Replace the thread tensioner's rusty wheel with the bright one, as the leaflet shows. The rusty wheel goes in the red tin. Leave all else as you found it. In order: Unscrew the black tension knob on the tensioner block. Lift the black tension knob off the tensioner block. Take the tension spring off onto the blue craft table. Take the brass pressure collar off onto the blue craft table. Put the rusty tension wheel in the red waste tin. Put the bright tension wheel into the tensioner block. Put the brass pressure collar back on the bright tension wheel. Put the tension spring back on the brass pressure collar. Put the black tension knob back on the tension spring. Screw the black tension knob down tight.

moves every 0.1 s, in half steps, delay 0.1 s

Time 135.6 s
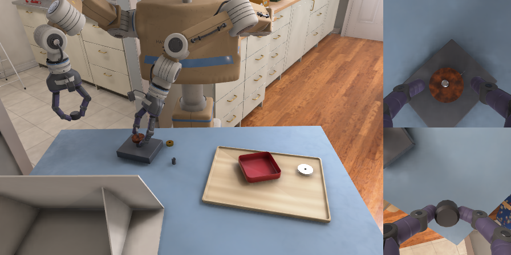C535 R405616441500600500416500445022t500480645i500519646e404537499 L452638440454586476454500589055t500537646i500465647e533557474

hold
Lt500495500i500505500
hold
Lt500495500i500505500
Lt500495500i500505500
Lt500495500i500505500
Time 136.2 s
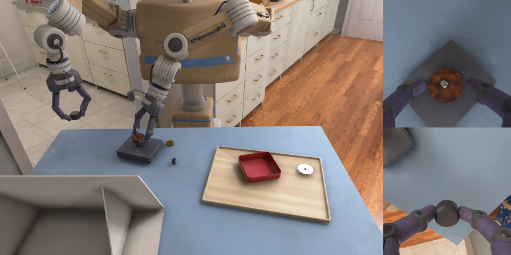C535 R405616441500600500416500445022t500480645i500519646e404537499 L451638440454586476454500589045t500531646i500470647e533557474

Lt500495500i500505500
Lt500495500i500501500
Lt500499500i500501500
Lt500494498i500510497
Lt500489496i500520494
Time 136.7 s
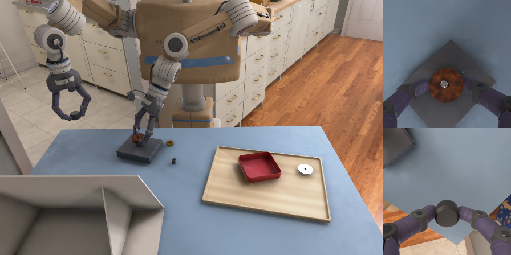C535 R405616441500600500416500445022t500480645i500519646e404537499 L451638440454586476454500589039t500527646i500471647e533557474

Lt500484495i500527491
Li500525491
L503488502t500484495i500525491
L503474502
L503462502
